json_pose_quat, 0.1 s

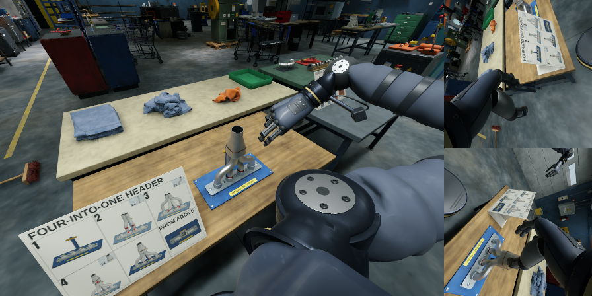R 240 -478 1132, 38 -11 -92, 29 96 0, 61, tips 15 9 125, 24 84 125, 6 85 125, -10 40 66, -21 39 59. L 560 321 1152, 18 13 -97, -13 99 11, 44, tips 15 -17 124, 24 -76 126, 6 -76 125, -10 -40 66, -22 -39 60. Base. Head -50 42. Camera 103 -64 1449, 48 -57 -67, -77 -64 0
{"right": {"position": [0.240, -0.478, 1.132], "rotation": [0.199, 0.145, 0.969, -0.028], "gripper": 0.061, "thumb": [0.015, 0.009, 0.125], "index": [0.024, 0.084, 0.125], "middle": [0.006, 0.085, 0.125], "ring": [-0.010, 0.040, 0.066], "little": [-0.021, 0.039, 0.059]}, "left": {"position": [0.560, 0.321, 1.152], "rotation": [0.096, -0.061, 0.992, 0.061], "gripper": 0.044, "thumb": [0.015, -0.017, 0.124], "index": [0.024, -0.076, 0.126], "middle": [0.006, -0.076, 0.125], "ring": [-0.010, -0.040, 0.066], "little": [-0.022, -0.039, 0.060]}, "base": [0.000, 0.000, 0.000], "head": [-0.873, 0.733]}

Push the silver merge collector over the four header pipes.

{"right": {"position": [0.231, -0.476, 1.134], "rotation": [0.196, 0.144, 0.970, -0.028]}, "left": {"middle": [0.006, -0.077, 0.125], "ring": [-0.010, -0.040, 0.065], "little": [-0.021, -0.039, 0.060]}}
